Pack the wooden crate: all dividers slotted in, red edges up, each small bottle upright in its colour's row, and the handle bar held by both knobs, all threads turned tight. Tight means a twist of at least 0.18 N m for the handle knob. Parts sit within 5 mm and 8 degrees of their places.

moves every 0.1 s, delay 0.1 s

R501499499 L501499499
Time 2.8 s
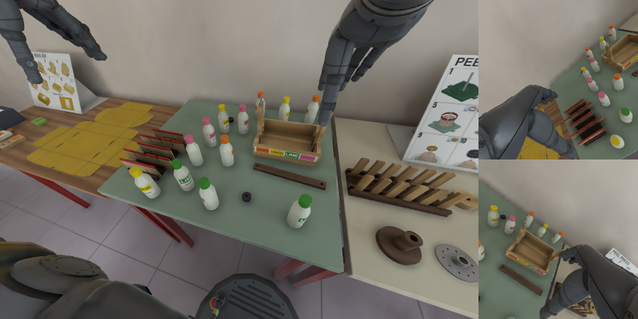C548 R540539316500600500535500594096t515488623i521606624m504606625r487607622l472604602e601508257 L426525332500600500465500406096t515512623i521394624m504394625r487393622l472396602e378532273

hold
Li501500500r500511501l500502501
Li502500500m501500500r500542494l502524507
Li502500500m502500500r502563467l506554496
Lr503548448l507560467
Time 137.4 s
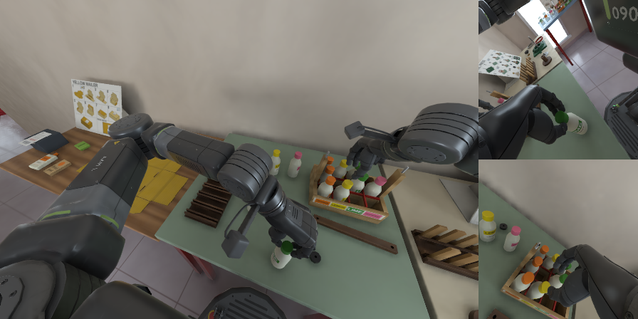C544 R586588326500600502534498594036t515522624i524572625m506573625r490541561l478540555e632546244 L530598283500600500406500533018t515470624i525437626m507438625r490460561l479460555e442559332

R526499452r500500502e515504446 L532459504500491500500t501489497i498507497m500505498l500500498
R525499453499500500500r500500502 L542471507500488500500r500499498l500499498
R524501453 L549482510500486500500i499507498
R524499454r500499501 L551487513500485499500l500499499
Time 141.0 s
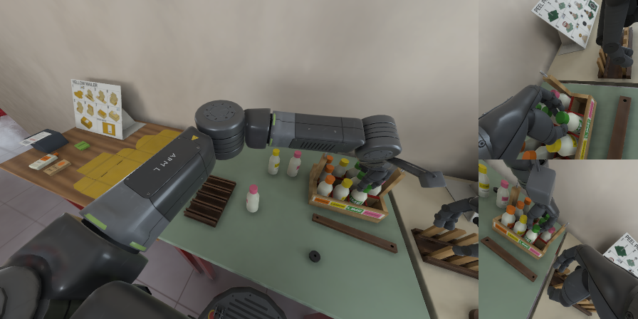C544 R607588283500600500534500594036t515521624i524572625m506573625r490540566l479539559e637554194 L595598323501600500410501457024t515474624i524434626m507435625r490457556l478459551e493547322

R452502520e506483551 L482455514500495500500t500501500i499498500m500497500r500502506l501502505
R447503522e504482560 L473460522500493500500t500503500i499497500m500496500r500501504
R447504522e498485566 L465472529500491500500r500501506
R446504522e491485570 L460482534500489500500t500502500r500501505l500500502
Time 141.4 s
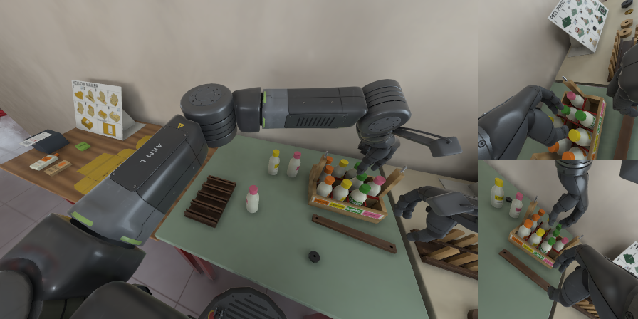C543 R588590292500600500534500594036t515521624i524572625m506573625r490540566l479539559e638548220 L588582330501600501413501451033t515477624i524429626m507429625r490459561l479461556e484540325

R447503522e484486570 L458492535500489500500r500501503
R447502522e478486568 L457497536500489501500r500500502l500500502
R446503522e471489567 L456499536500488501500l500500502
R447504522e465492563 L457498535500488500500
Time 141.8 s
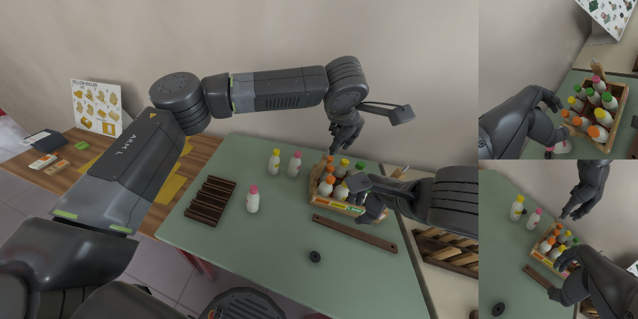C544 R567591301500600500534500594036t515521624i524572625m506573625r490540566l479539559e629541248 L571579345501600501422501437036t515479624i524428626m507428625r490460566l479461558e470538329

R447504521e460494558 L457499536500489500500
R447503521e458495551 L457498536500489501500
R446504521e456496547 L457501536499489501500
R448504521 L460507533500489500500
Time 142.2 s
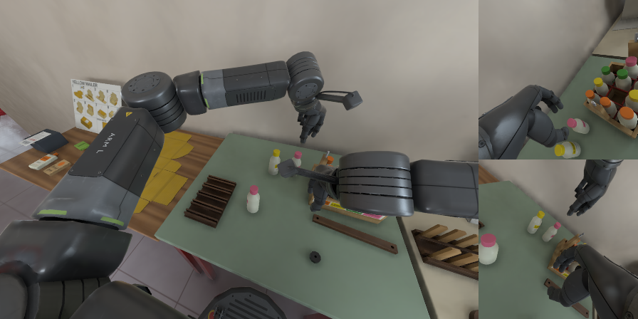C544 R548593309500600499534500594036t515521624i524572625m506573625r490540566l479539559e616539266 L555579358500600501432501427036t515479624i524428626m507428625r490460566l478461559e460538330

R448503521 L465515529500490500500
R448503521501500501500 L477521519500494501500
R451504520 L490522509500497501500
R461505516e461501518 L498514501
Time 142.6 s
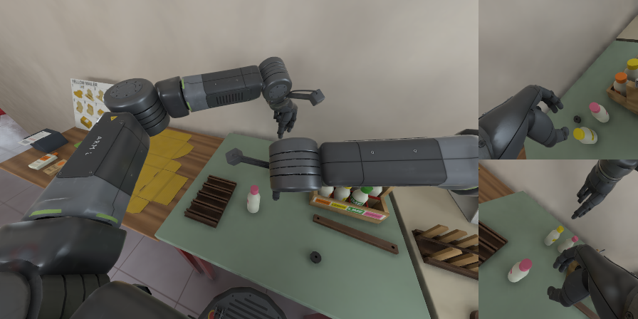C544 R527595318500600499534500594036t515521624i524572625m506573625r490540566l479539559e596540282 L542584370500600500442500418036t515479624i524428626m507428625r490460566l478461559e451542331

R474504510e473501511
R488502504
L501499498
hold
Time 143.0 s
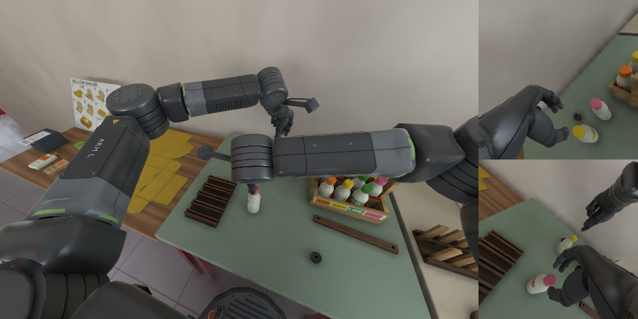C544 R514597323500600500534500594036t515521624i524572625m506573625r490540566l479539559e584541287 L541588370500600500443500418036t515479624i524428626m507428625r490460566l478461559e450544331

R501499499
R500499499
hold
R501499498
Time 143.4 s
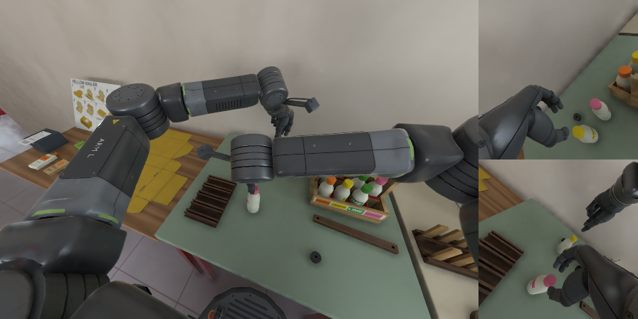C544 R514597323500600500534500594036t515521624i524572625m506573625r490540566l479539559e584541287 L541588371500600500443500418036t515479624i524428626m507428625r490460566l478461559e450544331

L501498498
hold
hold
L501499499
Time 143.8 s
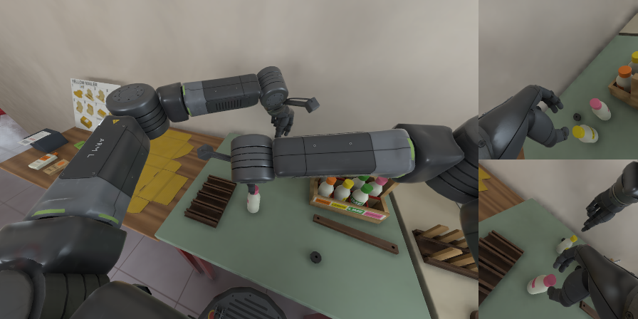C544 R514597323500600500534500594036t515521624i524572625m506573625r490540566l479539559e584541287 L541588370500600500443500418036t515479624i524428626m507428625r490460566l478461559e450544331

hold
R501502498 L497496500
R501508498 L491489501
R500512498500499500500t500505500i500495500m500495500 L480489505
R500513498 L467497510e471500497
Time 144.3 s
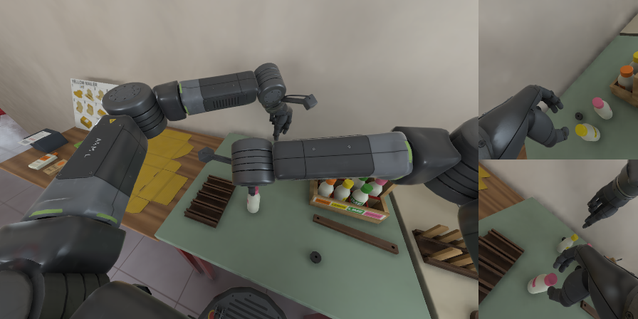C544 R514599323500600500534500594036t515521624i524572625m506572625r490540566l479539559e584541287 L539586371500600500443500418036t515479624i524428626m507428625r490460566l478461559e449543331

R500510499t500505500i500495500m500495500 L463505511
R500505499t500504500i500495500m500495500 L470507509
Rt500504500i500495500m500495500 L483505504
Rt500504500i500495500m500495500 L494502501500500500500
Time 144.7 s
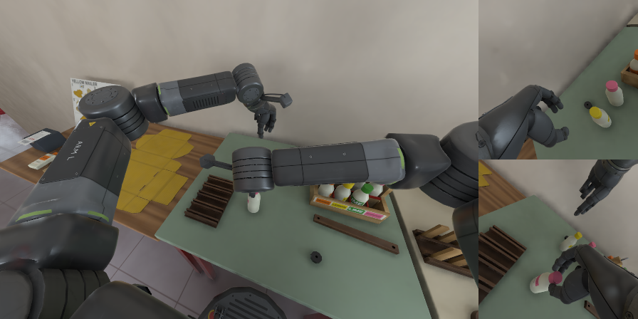C544 R514603323500600500533500594022t515528624i524565625m506565626r490540566l479539559e584544288 L526588375500600500443500418036t515479624i524428626m507428625r490460566l478461559e438544330

Rt500499500i500495500m500494500
R501499499t500502499i499499499m500498499
Rt501508498i499498499m500498498r500500499l500500499
Rt501514497i499498499m500497498r500500497l500500497
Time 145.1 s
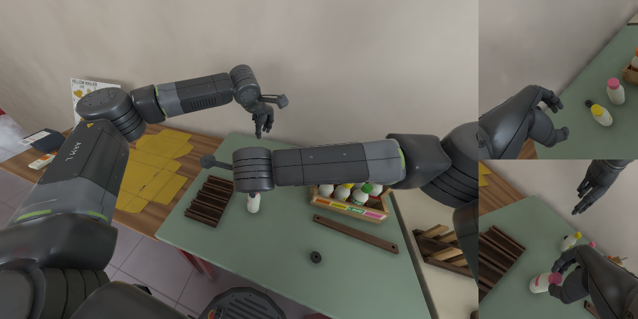C544 R514603323500600500533500594020t515527624i524562625m507562626r490540566l479539559e584544288 L525588376500600500443500418036t515479624i524428626m507428625r490460566l478461559e436545330

Rt501513497i499496499
Ri499494499m499494498r500500497l501501497
R501493498500501500500i499494498r500500497
R501481499500503500500l501501498
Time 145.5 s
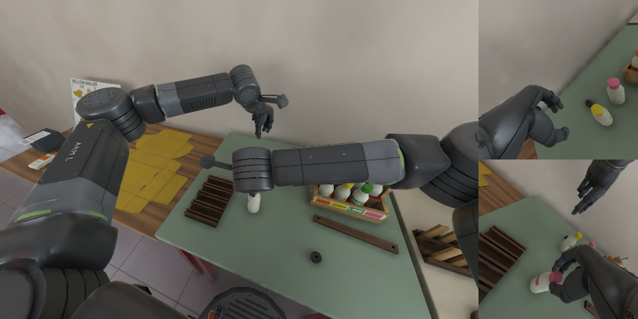C544 R514603323500600500533500594018t515530624i524563626m506563625r490540562l479540556e584544288 L525588376500600500443500418036t515479624i524428626m507428625r490460566l478461559e436545330

R500466499500506500500r500500497l500500498
R500453499500509500500e492471496 Le500500500
R506448498500511500500t500511497r500501497l500500498e493458490
R517449497500513499500e500449482
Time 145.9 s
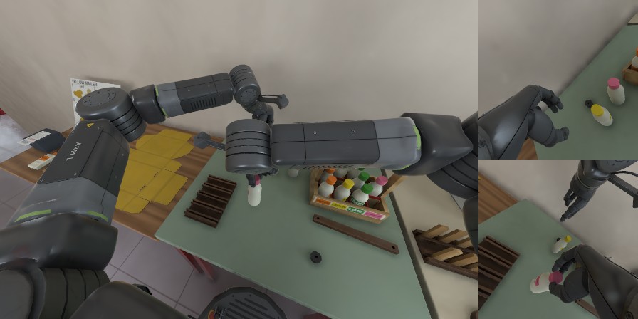C544 R515586323500600500544500590018t515530624i523562625m506562625r490540558l479540553e582533286 L525588376500600500443500418036t515479624i524428626m507428625r490460566l478461559e436545330

R531458497500515500500e511457478
R543472496500517500500r499501499l500501499e521467476
R552483496500518500500e527478476
R555489496500517500500e529485476
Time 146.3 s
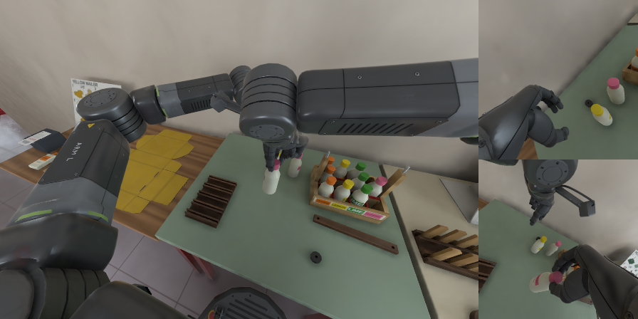C544 R528574322500600500561500579018t515530624i523562625m506562625r490541557l478541552e587520279 L525589376500600500443500418036t515479624i524428626m507428625r490460566l478461559e437545330

R555491496500516500500r500502499l500501499e527485474
R555491496500516499500e526487474
R554491495500517499500e526493476
R555492495500517500500e524494475
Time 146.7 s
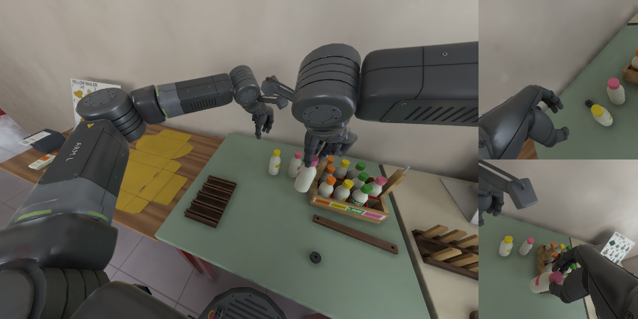C544 R551571321500600500578500563018t515530624i523562625m506562625r490543556l478542551e598514268 L525588376500600500443500418036t515479624i524428626m507428625r490460566l478461559e436545330

R556491496500517500500e521491473 L500499499
R555491496500517499500e521495475
R554491495500517499500e520501479
R554492496500516499500e516498478
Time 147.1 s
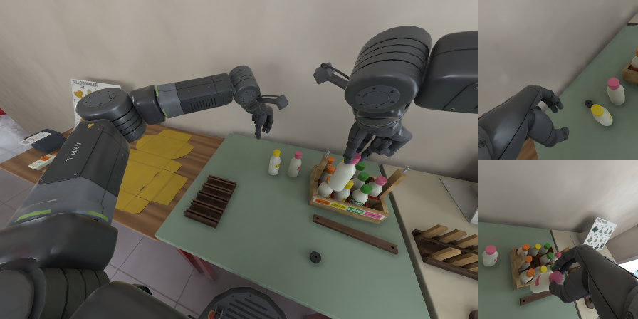C544 R573568320500600500591500542018t515530624i523562625m506562625r490543556l478542551e608512257 L525588376500600500443500418036t515479624i524428626m507428625r490460566l478461559e436545330

R554492496500516500500e512494478
R554491496500516500500e512497480
R551497496500517499500e512505487
R547509496500518499500e512511494
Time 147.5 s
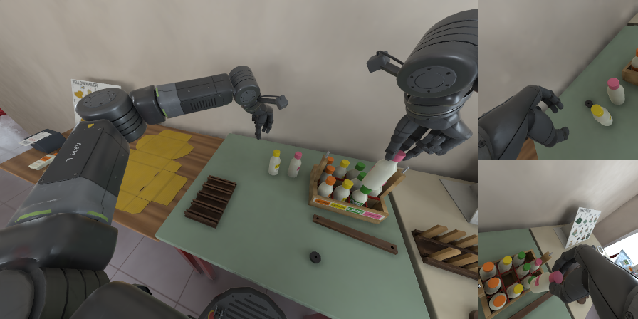C544 R596565318499600500598501520018t515530624i523562625m506562625r490543556l478542551e614511248 L525589376500600500443500418036t515479624i524428626m507428625r490460566l478461559e436545330

R535525497500517499500e510514501
R518540498500514500500e506516509
R505543499500510499500
R500535499500507499500
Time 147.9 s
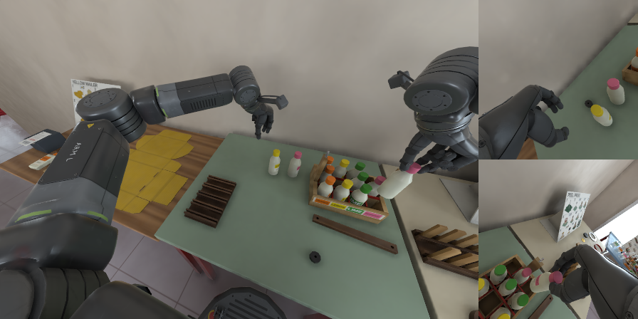C544 R608577318499600500600501497018t515530624i523562625m506562625r490543556l478542551e618516248 L524589376500600500443500418036t515479624i524428626m507428625r490460566l478461559e435545330

R498521499
R499509498500502500500
hold
hold
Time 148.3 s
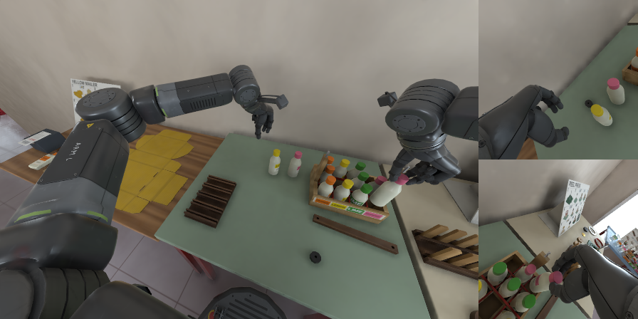C544 R608585317500600500600500492018t515530624i523562625m506562625r490543556l478542551e619520251 L524588376500600500443500418036t515479624i524428626m507428625r490460566l478461559e436545330

hold
R499498500
L499498499
R499502500t499511497 L494492496
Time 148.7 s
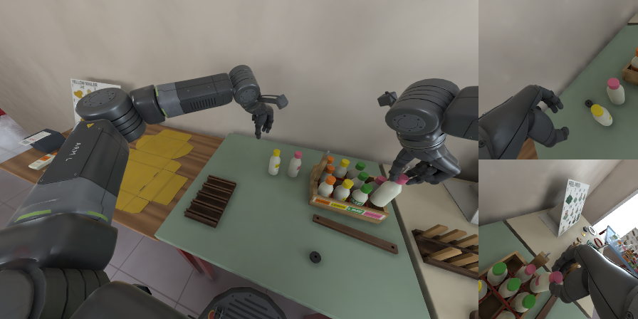C544 R608585318500600499600500492018t515530624i523562625m506562625r490543556l478542551e619520252 L524588376500600500443500418036t515479624i524428626m507428625r490460566l478461559e436545330

R499506500500500501500 L488487492
R499512499 L475491485
R499517499 L464499478
R499524499 L458503476
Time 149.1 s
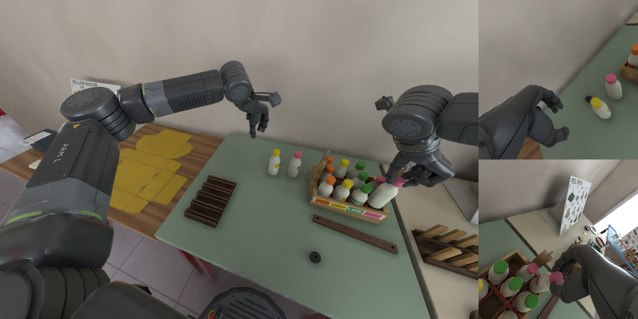C544 R608589318499600499600501492018t514530624i523562625m506563625r490543556l478542551e619522252 L517586372500600500443500418036t515479624i524428626m507428625r490460566l478461559e430544328

R499527499e501510507 L460504476e459503483
R500524499 L469505481e468503485
R500517499t501508498i500496499m500496498 L479505487500500500500e479503489
R500510499t500503500i500499500m500498500 L490504493
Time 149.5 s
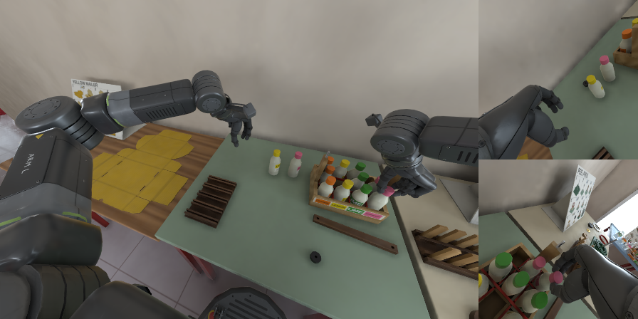C544 R608599318499600499600501492018t514530624i523562625m506563625r490543556l478542551e620526255 L503588364500600500443501418036t515479624i524428626m507428625r490460566l478461559e414546322

Rt500499500i500501500m500501500
Rt500499500i500501500m500501500
R500497499t500499500i500502500m500502500
R499485500500499500500t500498500i500503500m500503500 L500499499
R498471501t500495500i500505500m500506500r500499501l500499501
